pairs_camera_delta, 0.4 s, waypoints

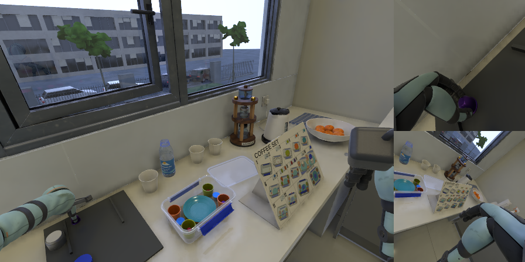R 195 89 210, 6 90 43, 38 -41 83, 81, tips 13 -10 103, 18 89 104, 3 90 105. L -494 347 748, 5 90 43, 68 29 -68, 22, tips 13 -21 105, 18 -57 105, 3 -56 105. Base. Camera 1393, -5 -90 -43

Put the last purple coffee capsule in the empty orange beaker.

R: position x=+0 y=+0 z=+0 rotation rx=+0.0 ry=+0.0 rz=+0.1 | L: position x=+17 y=-35 z=-18 rotation rx=+0.6 ry=+4.7 rz=+2.2 grip=-15 thumb thumb_x=+0 thumb_y=-5 thumb_z=-1 index index_x=+0 index_y=+4 index_z=-1 middle middle_x=+0 middle_y=+2 middle_z=-1 | base forward=+0 left=+0 turn_left=+0.0
